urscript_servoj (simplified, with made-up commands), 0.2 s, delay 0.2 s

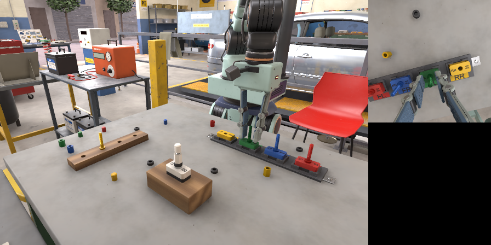R joints -43 25 -9 112 5 44 31, 393 264 936, 0 0 -100, 0 -100 0, 27. Torso joints 359. Base. Camera 917 512 1201, -67 -63 -39, -68 73 -1
servoj([-0.7507, 0.4376, -0.1485, 1.9480, 0.0926, 0.7623, 0.5483])
rq_move(204)
set_torso([0.359])
set_base([0.000, 0.000, 0.0000])

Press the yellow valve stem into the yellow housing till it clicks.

servoj([-0.7277, 0.3429, -0.1629, 1.8772, 0.0703, 0.9265, 0.5312])
